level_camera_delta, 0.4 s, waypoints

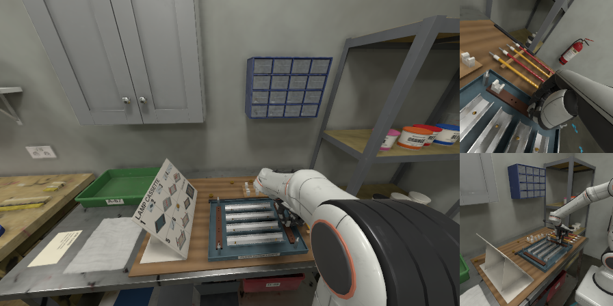R 271 610 487, 0 100 1, 99 0 11, 9, tips 21 50 176, 33 81 178, 8 80 178, -15 60 80, -31 59 72. Base. Head -5 28. Camera 680, 0 46 89, 100 0 0

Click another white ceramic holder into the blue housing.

R500505500499500500491t504536485i497482493m500482491r500500500l501500501 B500500500
